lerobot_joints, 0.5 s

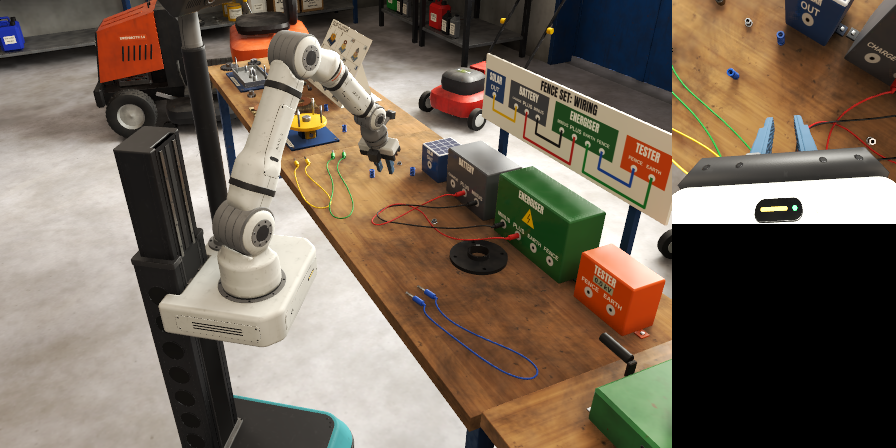R joints -67 27 109 8 20 -15, 281 549 959, 12 40 -91, 96 -27 0, 28. Torso joints 495. Base. Camera 608 -1095 1801, -24 82 -53, 96 26 -5
{"j1.pos": -67.0, "j2.pos": 27.3, "j3.pos": 109.0, "j4.pos": 8.4, "j5.pos": 19.6, "j6.pos": -14.8, "grip.pos": 25, "t1.pos": 494.7, "forward.pos": 0.0, "left.pos": 0.0, "turn_left.pos": 0.0}

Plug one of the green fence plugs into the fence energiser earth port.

{"j1.pos": -78.8, "j2.pos": 35.0, "j3.pos": 96.4, "j4.pos": 9.7, "j5.pos": 24.1, "j6.pos": -18.0, "grip.pos": 25, "t1.pos": 494.7, "forward.pos": 0.2, "left.pos": 0.0, "turn_left.pos": 0.0}
